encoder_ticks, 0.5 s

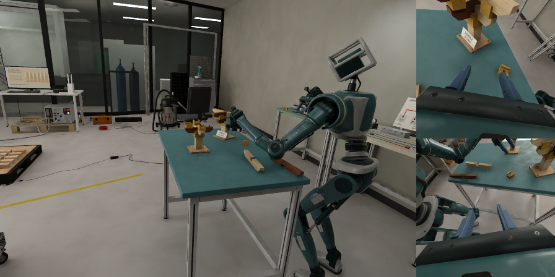R joints 43 56 -22 118 -63 83 -40, 373 -155 1049, -5 82 -58, 100 6 0, 50. L joints 25 41 4 91 -103 80 -43, 551 336 927, 55 -58 -60, -73 -68 -1, 64. Torso joints 350. Base. Camera -472 1461 1325, 72 -63 -30, -65 -76 5
2535,2688,1803,3389,1336,2995,1589,50,2335,2510,2093,3086,878,2963,1558,64,350,0,0,2048

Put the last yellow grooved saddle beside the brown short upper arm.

2534,2688,1803,3390,1336,2994,1589,50,2293,2420,2009,3097,856,2920,1480,64,350,0,0,2048
